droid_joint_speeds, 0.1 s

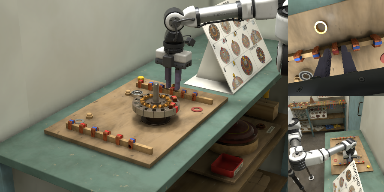R joints 76 97 -97 108 -86 81 -58, 684 -181 52, 0 0 -100, -100 0 0, 22. Torso joints 608. Base. Camera -21 1125 656, 49 -78 -40, -85 -53 0

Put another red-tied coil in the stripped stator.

[0.00, 0.01, 0.01, 0.00, 0.01, 0.01, 0.00, 1.00, 0.000, 0.000, 0.000, 0.00]
